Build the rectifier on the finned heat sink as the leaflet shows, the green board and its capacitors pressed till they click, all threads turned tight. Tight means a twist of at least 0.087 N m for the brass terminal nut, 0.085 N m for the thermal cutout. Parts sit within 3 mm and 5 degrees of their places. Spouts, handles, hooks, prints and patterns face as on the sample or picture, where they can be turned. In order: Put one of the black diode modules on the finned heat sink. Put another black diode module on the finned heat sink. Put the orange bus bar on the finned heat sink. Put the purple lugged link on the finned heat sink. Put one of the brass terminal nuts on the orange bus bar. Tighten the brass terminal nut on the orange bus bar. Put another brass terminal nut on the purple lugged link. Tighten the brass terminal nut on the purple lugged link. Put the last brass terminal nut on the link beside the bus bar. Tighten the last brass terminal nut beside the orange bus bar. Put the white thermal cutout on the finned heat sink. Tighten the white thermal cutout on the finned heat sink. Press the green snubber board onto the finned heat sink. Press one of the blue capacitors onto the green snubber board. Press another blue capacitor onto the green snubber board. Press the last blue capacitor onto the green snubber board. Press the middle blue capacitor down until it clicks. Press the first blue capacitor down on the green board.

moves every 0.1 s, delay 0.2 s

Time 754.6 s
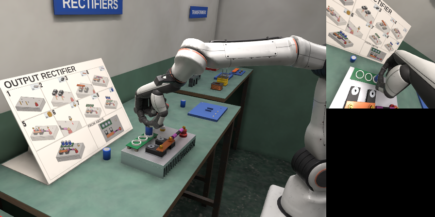C520 R493595459499600500429499570000t525557653i527573655m509561600r486557589l470557581e625529446

R504528499i504478488m500500496r500501496l501501497
R503529499m500500496r500501496l501501497
R503529499m500501496l500501497
R503527499r499501497l500501497
R503522499m500502498r499502498
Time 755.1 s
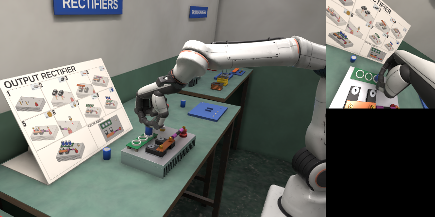C520 R493596459497600499429499570000t525558652i527573653m510561593r486558583l470558575e625529447

R502516499m500502498l500501499
R501510499r500502499
R501504500
R501500500
R501496500t503519489i503482489m500500501r499500500
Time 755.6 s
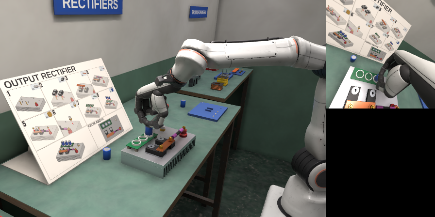C520 R493595459499600499429500570000t525558653i527573654m510564589r486560580l469559573e625530446

R501493499t501503497i500498496m499500503r500499502l500500503
R501491500t500486502i498517501m499498512r500497509l502496507
R501493501t500479501i497522501m499498514r500498508l501496511
R501496501t499481502i497520503
Rm500499505r500500503
